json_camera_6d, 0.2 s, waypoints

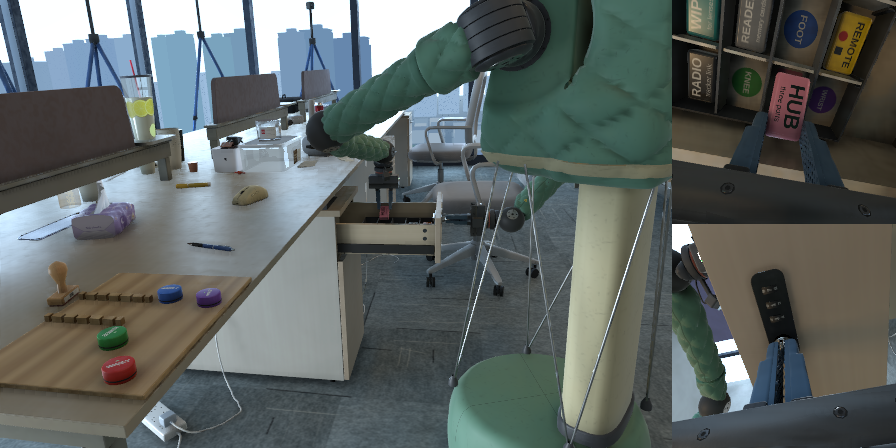R 399 -17 1805, -98 -1 21, 5 95 29, 4. L 187 -70 1960, 6 95 29, -98 -1 21, 33. Base. Camera 1140, -5 -95 -29
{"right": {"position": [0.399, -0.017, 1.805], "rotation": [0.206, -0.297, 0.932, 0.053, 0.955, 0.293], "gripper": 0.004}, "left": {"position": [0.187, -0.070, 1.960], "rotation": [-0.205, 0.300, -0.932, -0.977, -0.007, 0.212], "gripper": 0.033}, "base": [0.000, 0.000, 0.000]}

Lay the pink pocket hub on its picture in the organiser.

{"right": {"position": [0.399, -0.017, 1.806], "rotation": [0.209, -0.297, 0.932, 0.053, 0.955, 0.292], "gripper": 0.000}, "left": {"position": [0.187, -0.059, 1.964], "rotation": [-0.213, 0.299, -0.930, -0.975, -0.009, 0.220], "gripper": 0.000}, "base": [0.000, 0.000, 0.000]}
